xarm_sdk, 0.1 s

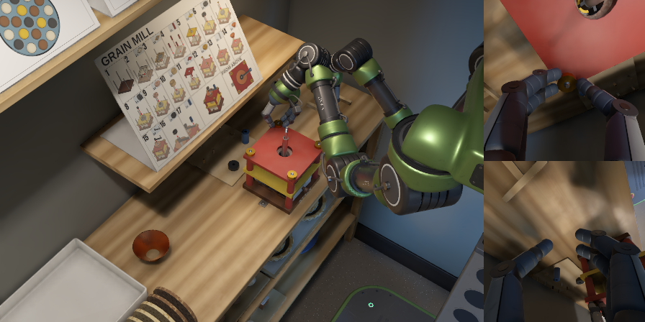R 534 -264 140, 8 16 -98, -87 49 0, 29, tips 0 -24 145, 12 23 146, -12 23 146. L 572 -87 169, 4 3 -100, 56 83 5, 20, tips 0 24 146, 12 -12 147, -12 -14 147. Base. Camera -57 991 1427, 38 -53 -76, -81 -59 1
right.set_servo_cartesian([534.0, -263.8, 139.8, 179.7, 10.1, -119.5])
right.set_gripper_position(198)
right.move_thumb(0.0, -24.0, 145.3)
right.move_index(11.5, 22.5, 146.3)
right.move_middle(-11.5, 22.5, 146.3)
left.set_servo_cartesian([572.1, -86.7, 169.0, 177.2, 1.0, 145.9])
left.set_gripper_position(138)
left.move_thumb(0.0, 24.3, 145.9)
left.move_index(11.5, -12.2, 147.2)
left.move_middle(-11.5, -14.4, 146.6)
base.move(0.0, 0.0, 0.0)

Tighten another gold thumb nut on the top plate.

right.set_servo_cartesian([534.2, -263.5, 139.9, 179.7, 10.1, -119.5])
right.set_gripper_position(197)
right.move_thumb(0.0, -23.6, 145.5)
right.move_index(11.5, 22.9, 146.3)
right.move_middle(-11.5, 22.1, 146.6)
left.set_servo_cartesian([572.3, -87.1, 168.7, 177.2, 1.0, 146.0])
left.set_gripper_position(78)
left.move_thumb(0.0, 18.0, 143.9)
left.move_index(11.5, -5.4, 145.2)
left.move_middle(-11.5, -6.4, 145.4)
base.move(-0.1, 0.0, 0.0)
